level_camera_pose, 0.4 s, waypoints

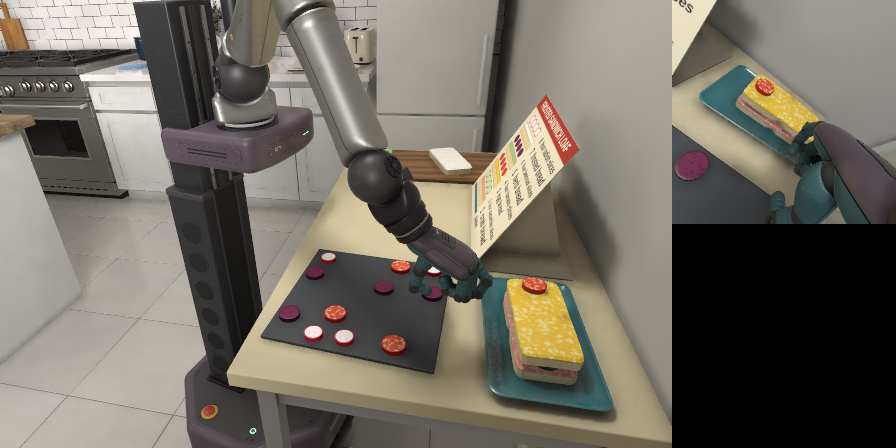R 158 443 561, 0 100 0, 97 0 -25, 30, tips 16 15 107, 16 78 108, 6 44 74, -10 41 66, -22 39 59. Base. Camera 522, -2 47 88, 100 4 0
R539611390500600500597500475030t500500500i500500500m500500500r500500500l500500500 B500500500

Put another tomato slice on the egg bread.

R518621383499600500596501473030m500500499r500500499
